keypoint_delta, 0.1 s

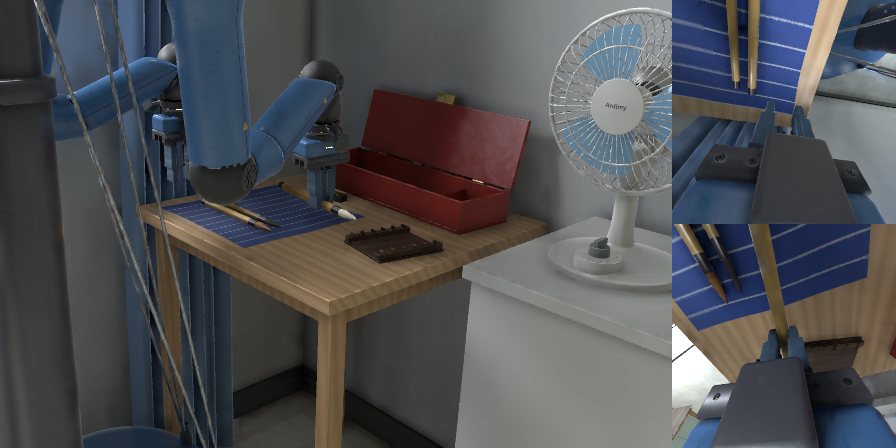R -14 398 1313, 3 100 3, 81 -4 58, 15. L -300 389 1432, 0 100 0, -74 0 -67, 26. Base. Camera 1226, 1 32 95, 100 -3 0

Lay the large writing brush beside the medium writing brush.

R440503517499499501491501497 L500500500 B500500500
